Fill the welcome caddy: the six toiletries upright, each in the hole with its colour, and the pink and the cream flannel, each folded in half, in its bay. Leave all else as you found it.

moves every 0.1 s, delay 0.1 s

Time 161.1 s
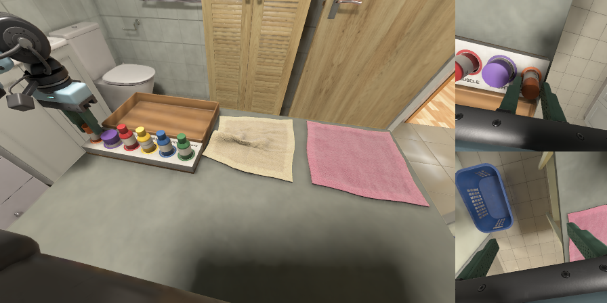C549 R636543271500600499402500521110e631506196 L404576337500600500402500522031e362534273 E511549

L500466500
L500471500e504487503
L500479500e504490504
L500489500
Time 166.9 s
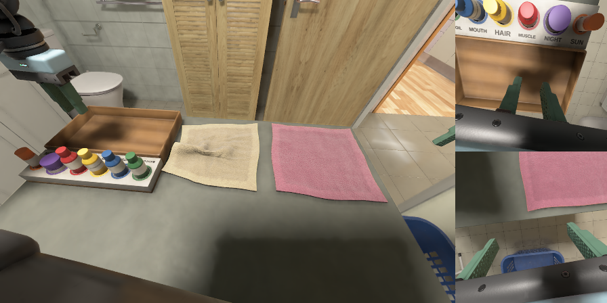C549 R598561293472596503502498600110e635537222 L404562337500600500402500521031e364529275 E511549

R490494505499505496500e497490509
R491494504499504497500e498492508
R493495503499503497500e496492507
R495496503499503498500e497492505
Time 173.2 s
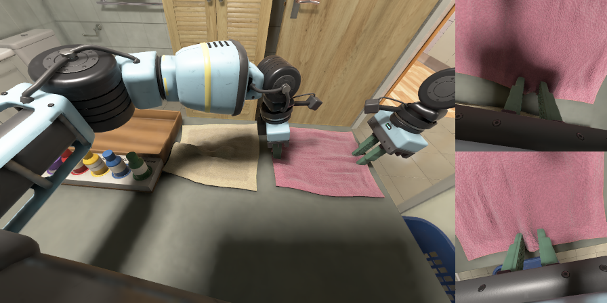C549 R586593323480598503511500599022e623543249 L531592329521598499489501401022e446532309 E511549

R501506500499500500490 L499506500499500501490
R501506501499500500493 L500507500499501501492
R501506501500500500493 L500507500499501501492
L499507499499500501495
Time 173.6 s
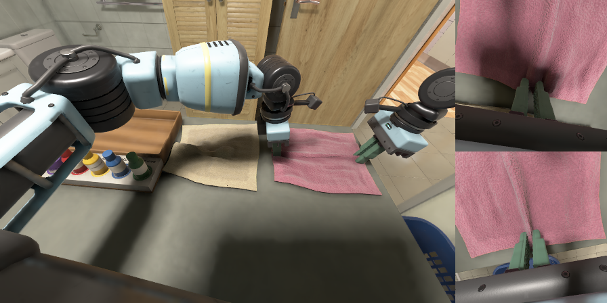C549 R586593323480598502511500599007e623543249 L531591330521598498489501401010e446532309 E511549

L499507500499500501495
hold
hold
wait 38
R500497500 L500498500
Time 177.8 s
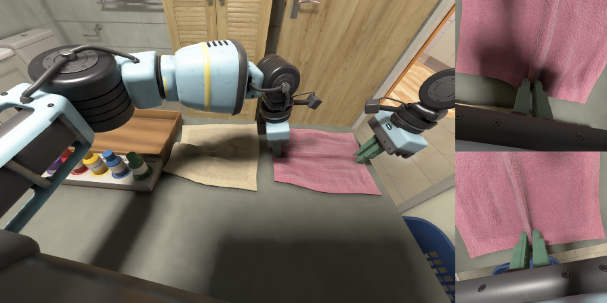C549 R586593323480598503511499599007e623543249 L531591330521598498489500401006e446532309 E511549

R500486500e500490501 L500487500
R500472500 L500473500
R500462499 L500463499
R499459500 L500459499
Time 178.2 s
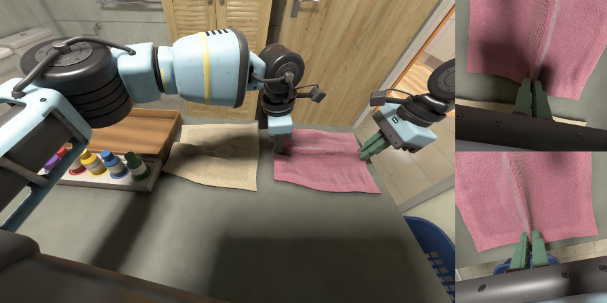C549 R586586322480598502511500599006e623539248 L531585329520598497489500401005e446529308 E511549

R499460500500500500490 L500460500500500500490
R499460500 L501460501
R500460500e495481505 L501460500
R500463499e494481504 L501463500
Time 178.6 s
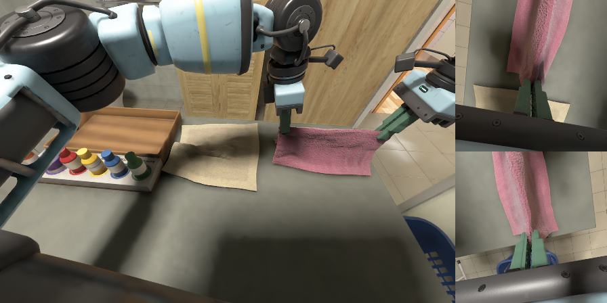C549 R585568323480598503512499599005e622532250 L531567329521598498489500401004e447520306 E511549

R499466499e494483504 L501466500
R499474500 L500474501
R500482501 L500483500
R500492500 L500491500
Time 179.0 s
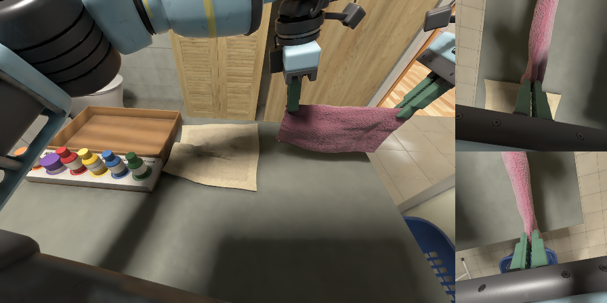C549 R585554323480598503512499599005e619525252 L531552329521598498489500401004e449513304 E511549

hold
R500500500
hold
hold
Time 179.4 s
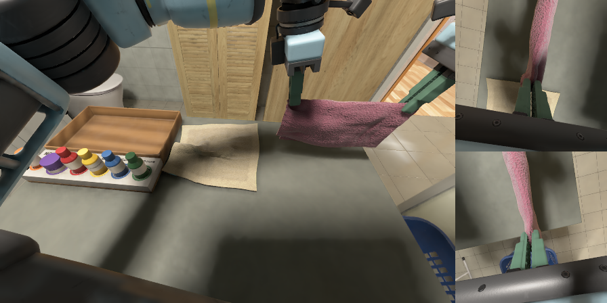C549 R585551323480598503512500599005e619524252 L531550329520598498489500401004e450512303 E511549

B500502500
B500505502
B499510503
B499516505
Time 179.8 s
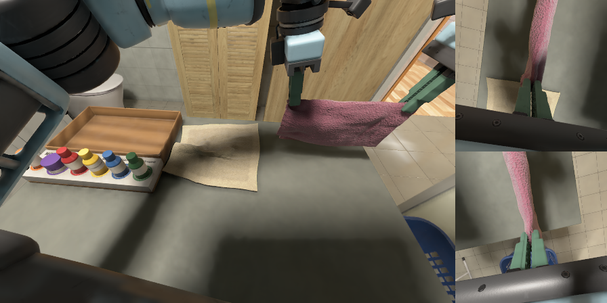C549 R585551323480598503512499599005e618524252 L531550329520598498489500401004e449512303 E511549

B499521506
B499526508
B499529509
B499531509
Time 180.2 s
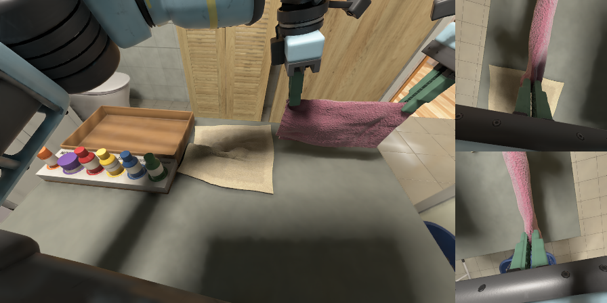C549 R585551323480598503512500599005e618524252 L531550329520598498489500401004e449512303 E511549

B498533510
B498535510
B499536510
B499535511
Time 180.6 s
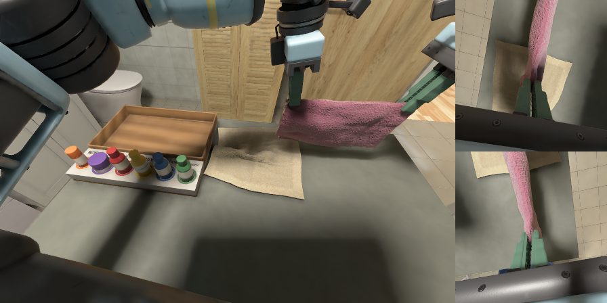C549 R585551323480598503512500599005e619524252 L531550329520598498489500401004e449512303 E511549

B498534511
B498532510
B499530509
B499527508
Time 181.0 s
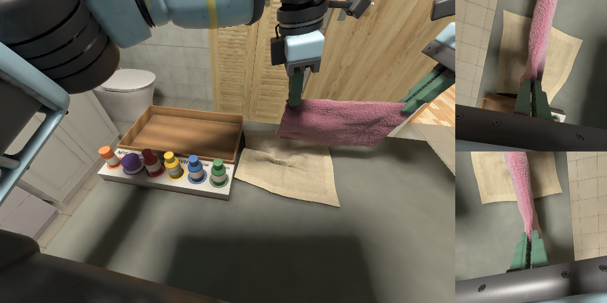C549 R585551323480598503512500599005e619524252 L531550329521598498489500401004e450512303 E511549

R501501500499499500500 B499523507
B499518505
R501500499500500500500 B499514504
B500509502
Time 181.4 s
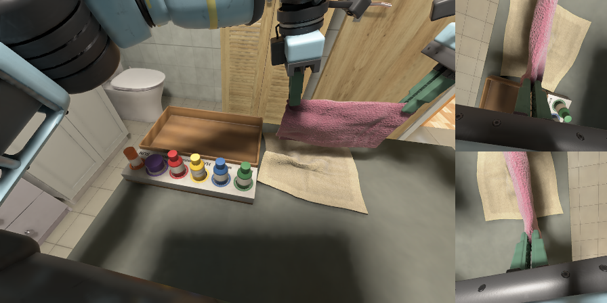C549 R585551323480598502511500599005e619524252 L531550329521598498489500401004e450512303 E511549

hold
hold
R502501500
hold
